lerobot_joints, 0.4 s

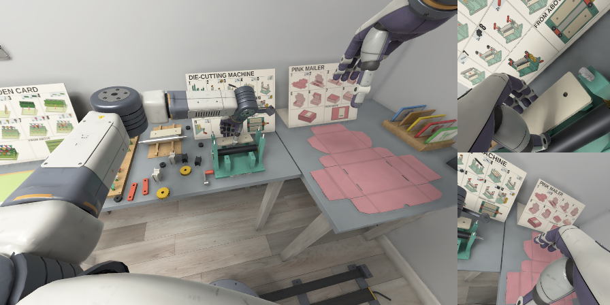R joints 123 42 -80 109 -90 98 -113, 481 -137 405, 0 0 -100, 100 0 0, 96, tips 15 -12 123, 21 106 124, 4 106 125, -13 107 122, -28 104 102. L joints 91 23 -96 84 62 -90 82, 625 119 91, -20 11 -97, -91 -40 14, 51, tips 15 -14 124, 21 -80 126, 4 -80 125, -13 -74 122, -27 -76 109. Torso joints 628. Base. Camera 128 18 540, 67 16 -72, 23 -97 0
{"right_j1.pos": 123.4, "right_j2.pos": 41.7, "right_j3.pos": -79.9, "right_j4.pos": 109.2, "right_j5.pos": -90.0, "right_j6.pos": 98.2, "right_j7.pos": -112.8, "right_grip.pos": 100, "right_thumb_x.pos": 14.9, "right_thumb_y.pos": -12.0, "right_thumb_z.pos": 123.1, "right_index_x.pos": 21.1, "right_index_y.pos": 105.6, "right_index_z.pos": 124.2, "right_middle_x.pos": 3.9, "right_middle_y.pos": 106.3, "right_middle_z.pos": 125.3, "right_ring_x.pos": -12.5, "right_ring_y.pos": 106.7, "right_ring_z.pos": 121.6, "right_little_x.pos": -28.1, "right_little_y.pos": 104.4, "right_little_z.pos": 102.2, "left_j1.pos": 90.9, "left_j2.pos": 22.9, "left_j3.pos": -96.5, "left_j4.pos": 83.9, "left_j5.pos": 61.8, "left_j6.pos": -90.1, "left_j7.pos": 82.0, "left_grip.pos": 53, "left_thumb_x.pos": 15.1, "left_thumb_y.pos": -13.6, "left_thumb_z.pos": 124.3, "left_index_x.pos": 21.1, "left_index_y.pos": -79.9, "left_index_z.pos": 126.2, "left_middle_x.pos": 4.3, "left_middle_y.pos": -79.8, "left_middle_z.pos": 125.4, "left_ring_x.pos": -13.4, "left_ring_y.pos": -74.4, "left_ring_z.pos": 121.8, "left_little_x.pos": -27.3, "left_little_y.pos": -75.5, "left_little_z.pos": 109.0, "t1.pos": 628.2, "forward.pos": 0.0, "left.pos": 0.0, "turn_left.pos": 0.0}

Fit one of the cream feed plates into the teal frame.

{"right_j1.pos": 123.4, "right_j2.pos": 41.8, "right_j3.pos": -79.8, "right_j4.pos": 109.2, "right_j5.pos": -90.0, "right_j6.pos": 98.2, "right_j7.pos": -112.8, "right_grip.pos": 100, "right_thumb_x.pos": 14.9, "right_thumb_y.pos": -12.0, "right_thumb_z.pos": 123.1, "right_index_x.pos": 21.1, "right_index_y.pos": 105.6, "right_index_z.pos": 124.3, "right_middle_x.pos": 3.9, "right_middle_y.pos": 106.3, "right_middle_z.pos": 125.3, "right_ring_x.pos": -12.6, "right_ring_y.pos": 106.7, "right_ring_z.pos": 121.6, "right_little_x.pos": -28.1, "right_little_y.pos": 104.3, "right_little_z.pos": 102.2, "left_j1.pos": 90.9, "left_j2.pos": 23.0, "left_j3.pos": -96.5, "left_j4.pos": 83.9, "left_j5.pos": 61.8, "left_j6.pos": -90.1, "left_j7.pos": 82.0, "left_grip.pos": 60, "left_thumb_x.pos": 14.9, "left_thumb_y.pos": -10.2, "left_thumb_z.pos": 124.3, "left_index_x.pos": 21.1, "left_index_y.pos": -83.5, "left_index_z.pos": 125.9, "left_middle_x.pos": 4.3, "left_middle_y.pos": -82.5, "left_middle_z.pos": 125.4, "left_ring_x.pos": -13.4, "left_ring_y.pos": -79.5, "left_ring_z.pos": 121.8, "left_little_x.pos": -27.3, "left_little_y.pos": -80.5, "left_little_z.pos": 109.0, "t1.pos": 628.2, "forward.pos": 0.0, "left.pos": 0.0, "turn_left.pos": 0.0}
